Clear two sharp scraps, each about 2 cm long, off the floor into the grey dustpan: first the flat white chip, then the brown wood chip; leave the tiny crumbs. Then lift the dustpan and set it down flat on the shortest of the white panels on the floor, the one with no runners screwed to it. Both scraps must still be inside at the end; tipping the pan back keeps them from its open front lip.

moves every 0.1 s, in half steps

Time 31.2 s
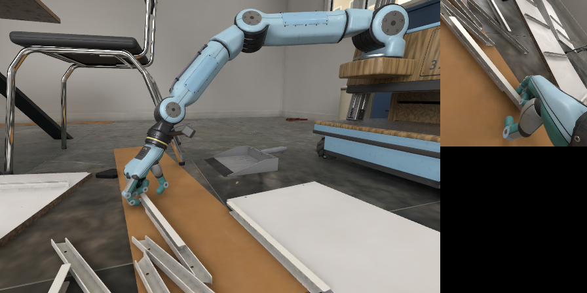C512 R455564388507599508437511423033t515513610i515580611m506543574r490540566l478539560e525447449

R484498508
R486498508
R489496506
R491496505
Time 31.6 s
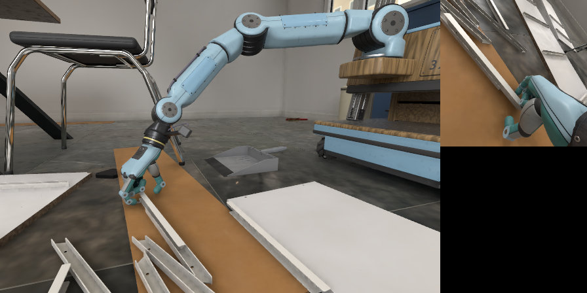C512 R453564389507599508437511423033t515513610i515580611m506543574r490540566l478539560e525449450

hold
hold
hold
R500494500
R502490499
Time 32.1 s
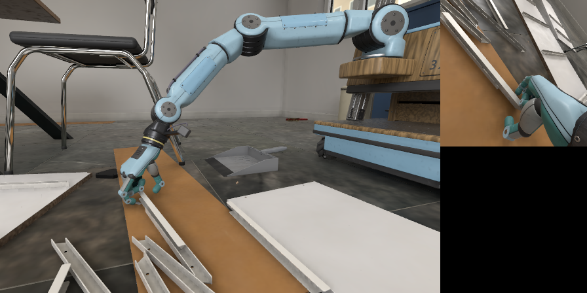C512 R453564389507599508437511423033t515513610i515580611m506543574r490540566l478539560e525450450

R505490502
R508492504
R511496507
R513498506
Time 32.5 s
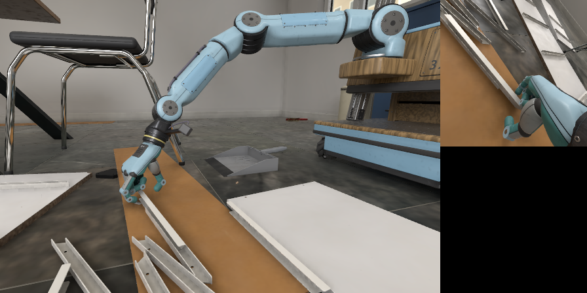C512 R454563390507599508437510423033t515513610i515580611m506543574r490540566l478539560e525448451

hold
R504500500
R500502500
R500504500
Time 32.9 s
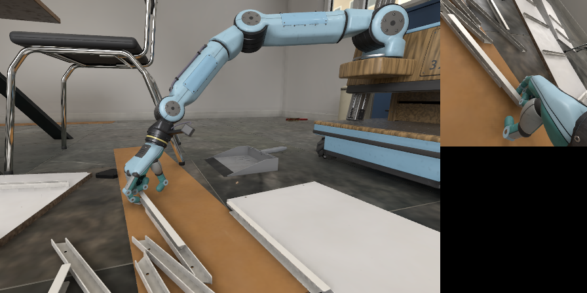C512 R455564390507599508437511423033t515513610i515580611m506543574r490540566l478539560e525447451

hold
hold
hold
R499498503
R496498506
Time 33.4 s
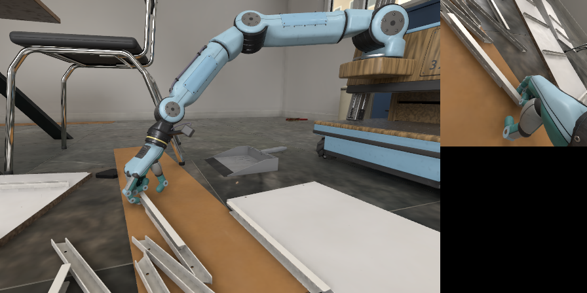C512 R455564390507599508437510423033t515513610i515580610m506543574r490540566l478539560e525447451

R492498507
R490498508
R488498509i500501500e502514510
R488498507e502518510
